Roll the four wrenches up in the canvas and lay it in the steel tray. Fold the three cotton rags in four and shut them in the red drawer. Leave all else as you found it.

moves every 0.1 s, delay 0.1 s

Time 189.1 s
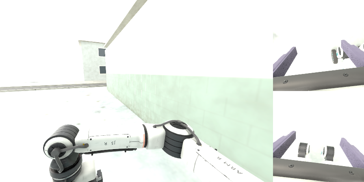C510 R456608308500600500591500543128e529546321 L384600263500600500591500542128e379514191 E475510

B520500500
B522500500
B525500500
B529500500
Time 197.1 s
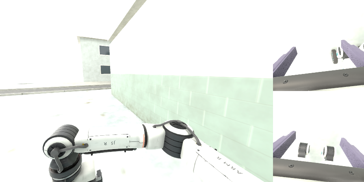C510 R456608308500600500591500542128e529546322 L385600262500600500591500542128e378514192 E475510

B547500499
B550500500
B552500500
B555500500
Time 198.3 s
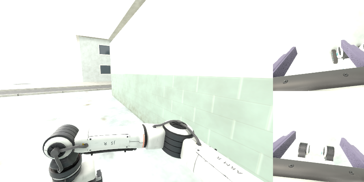C510 R456608308500600500591500542128e528546324 L385600263500600500591500542128e377514193 E475510

B571500499
B572500499
B573500500
B574500500
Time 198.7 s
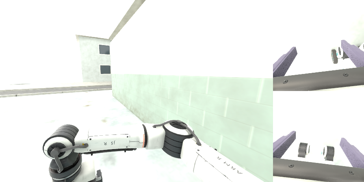C510 R456608308500600500591500542128e530546320 L385600263500600500591500542128e379514190 E475510

B574500499
B575500499
B576500500
B576500500
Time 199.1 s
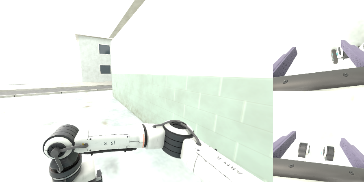C510 R456608308500600500591500542128e530546320 L385600263500600500591500542128e379514190 E475510

B576500499
B576500499
B575500500
B575500500
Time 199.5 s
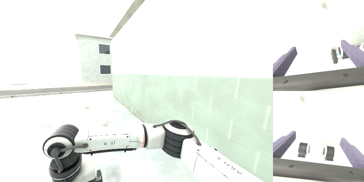C510 R456608308500600500591500542128e528546324 L385600262500600500591500542128e377514194 E475510

B575500499
B574500499
B573500500
B572500500
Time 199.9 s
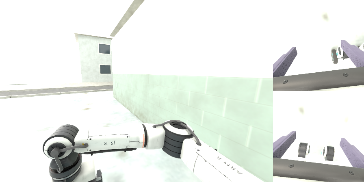C510 R456608308500600500591500542128e528546324 L385600262500600500591500542128e377514193 E475510

B571500499
B570500499
B568500500
B567500500
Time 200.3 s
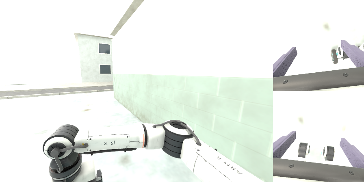C510 R456608308500600500591500542128e528546323 L385600262500600500591500542128e377514193 E475510

B565500499
B563500499
B561500500
B560500500
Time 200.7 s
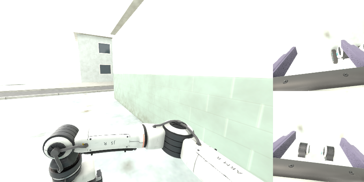C510 R456608308500600500591500542128e528546323 L385600262500600500591500542128e378514193 E475510

B557499499
B555499499
B552500500
B550501500
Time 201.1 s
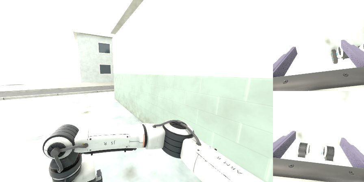C510 R456608308500600500591500542128e528546323 L384600262500600500591500542128e378514192 E475510

B547500500
B545500500
B542500500
B539500499
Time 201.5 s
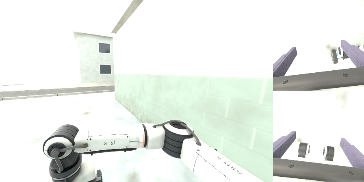C510 R456608308500600500591500542128e529546322 L384600262500600500591500542128e378514192 E475510

B536500499
B533500500
B530500500
B526500500
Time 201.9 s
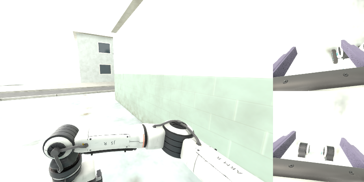C510 R456608308500600500591500542128e530546320 L385600262500600500591500542128e379514190 E475510

B523500500
B520500500
B517500500
B514500500
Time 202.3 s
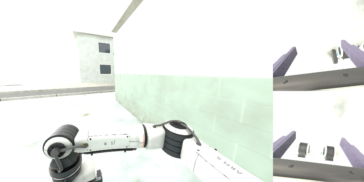C510 R456608308500600500591500542128e530546321 L385600262500600500591500542128e379514191 E475510

B510500500
B507500500
hold
B502500500
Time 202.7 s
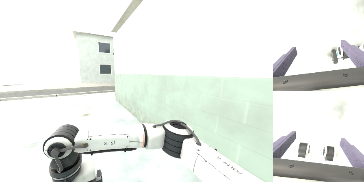C510 R456608308500600500591500542128e530546320 L385600262500600500591500542128e379514190 E475510

B503500500
B506500500
B510500500
B514500500
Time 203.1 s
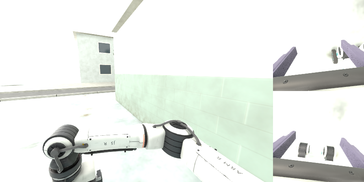C510 R456608308500600500591500542128e530546320 L385600263500600500591500542128e379514190 E475510

B518500500
B521500500
B523500500
B526500500
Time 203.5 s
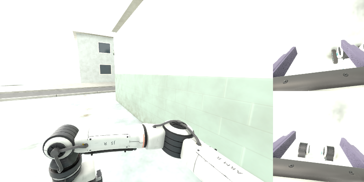C510 R456608308500600500591500542128e529546321 L385600262500600500591500542128e378514191 E475510

B530500500
B533500500
B536500500
B539500500
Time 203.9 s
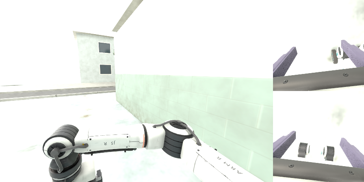C510 R456608308500600500591500542128e530546320 L385600262500600500591500542128e379514190 E475510

B542500500
B544500500
B547500500
B549500501
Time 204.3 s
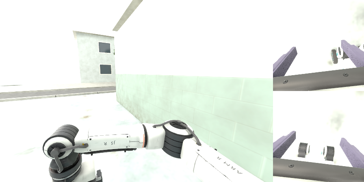C510 R456608308500600500591500542128e529546323 L385600263500600500591500542128e378514192 E475510

B552500501
B555500500
B557500500
B559500500
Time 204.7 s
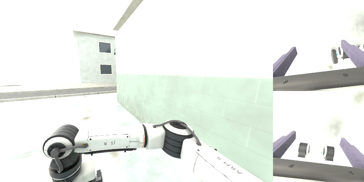C510 R456608308500600500591500542128e528546323 L385600263500600500591500542128e378514193 E475510

B561500500
B563500500
B565500500
B567500501
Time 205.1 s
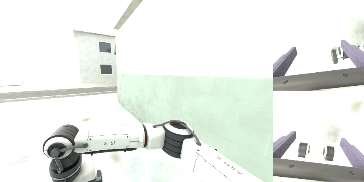C510 R456608308500600500591500542128e528546323 L385600262500600500591500542128e377514193 E475510

B568500501
B569500500
B571500500
B572500500
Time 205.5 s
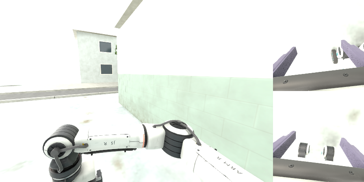C510 R456608308500600500591500542128e528546324 L385600263500600500591500542128e377514194 E475510

B573500500
B574500500
B575500501
B575500501
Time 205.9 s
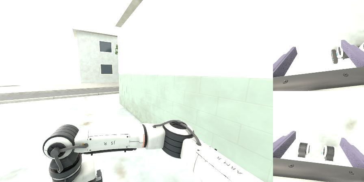C510 R456608308500600500591500542128e528546324 L385600263500600500591500542128e377514194 E475510

B575500500
B576500500
B576500500
B576500500
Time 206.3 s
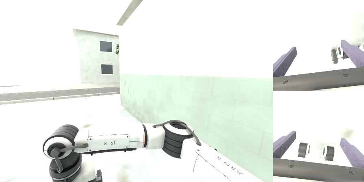C510 R456608308500600500591500542128e528546324 L385600262500600500591500542128e377514194 E475510

B576500501
B575500501
B575500500
B574500500
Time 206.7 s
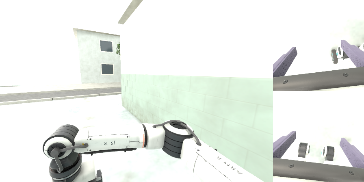C510 R456608308500600500591500542128e528546324 L385600262500600500591500542128e377514194 E475510

B574500500
B573500500
B571500500
B570500501
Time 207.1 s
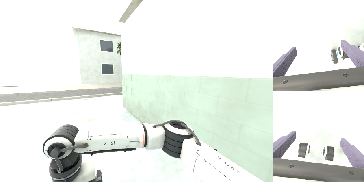C510 R456608308500600500591500542128e528546324 L385600262500600500591500542128e377514193 E475510

B569500501
B568500500
B566500500
B564500500
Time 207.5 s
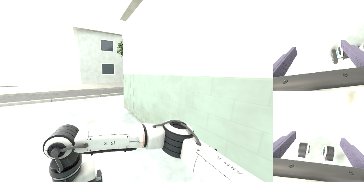C510 R456608308500600500591500542128e528546323 L385600262500600500591500542128e378514193 E475510

B562500500
B560500500
B558500501
B556500501
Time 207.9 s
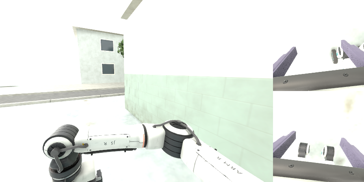C510 R456608308500600500591500542128e528546323 L385600262500600500591500542128e378514193 E475510

B554500500
B551500500
B548500500
B546500500
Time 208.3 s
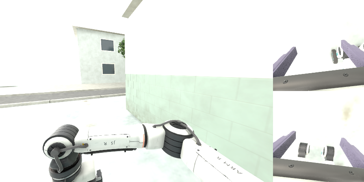C510 R456608308500600500591500542128e529546322 L385600262500600500591500542128e378514192 E475510

B543500500
B540500500
B537500500
B535500500
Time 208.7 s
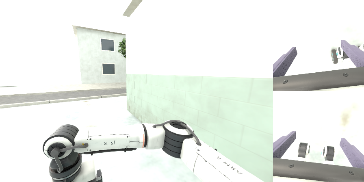C510 R456608308500600500591500542128e529546322 L385600262500600500591500542128e378514192 E475510

B532500501
B528500501
B525500500
B522500500
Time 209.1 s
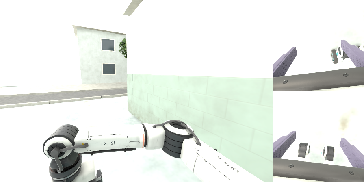C510 R456608308500600500591500542128e529546321 L385600262500600500591500542128e379514191 E475510

B519500500
B515500500
B512500500
B509500500
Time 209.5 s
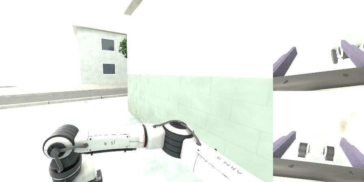C510 R456608308500600500591500542128e530546321 L385600262500600500591500542128e379514190 E475510

B505500500
B502500500
B502500500
B505500500
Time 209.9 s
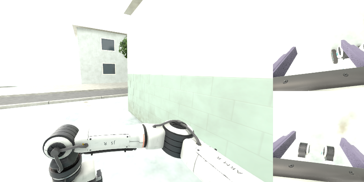C510 R456608308500600500591500542128e530546320 L385600263500600500591500542128e379514190 E475510

B508500500
B512500500
B515500500
B519500500
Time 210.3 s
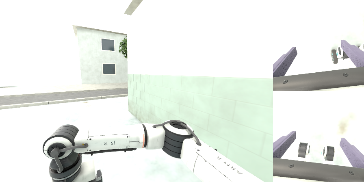C510 R456608308500600500591500542128e529546321 L384600263500600500591500542128e379514191 E475510

B522500500
B525500500
B528500500
B531500500
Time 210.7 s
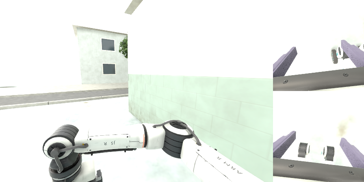C510 R456608308500600500591500542128e529546322 L385600263500600500591500542128e378514192 E475510

B534500500
B538500500
B541500500
B543500499
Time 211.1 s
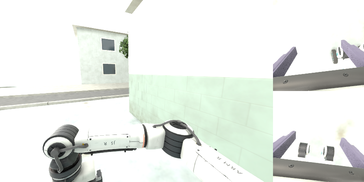C510 R456608308500600500591500542128e529546322 L384600263500600500591500542128e378514192 E475510

B545500499
B548500500
B551500500
B554500500
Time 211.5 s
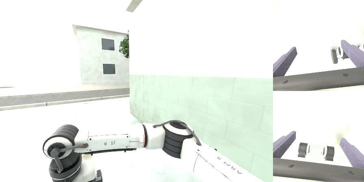C510 R456608308500600500591500542128e529546323 L385600263500600500591500542128e378514193 E475510

B556500500
B558500500
B561500500
B563500500
